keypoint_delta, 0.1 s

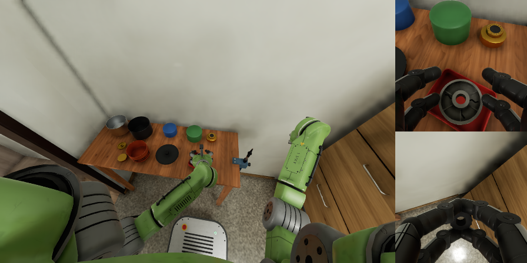R 517 559 378, 48 80 36, 84 -29 -46, 0, tips 19 -3 145, 18 4 146, -18 3 145, -18 -4 145. L 17 663 359, -4 68 73, 100 0 5, 47, tips 18 32 146, 18 -31 146, -18 -33 147, -18 33 147. Base. Head 9 52. Camera 1589, 0 78 62, 100 0 0

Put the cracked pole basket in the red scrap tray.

R500500500496501502504499498t499505498i500493496m500494497r500506497 L498533519505499501496499501t500500500i500500500m500512498r500488498 B500500500 E500500
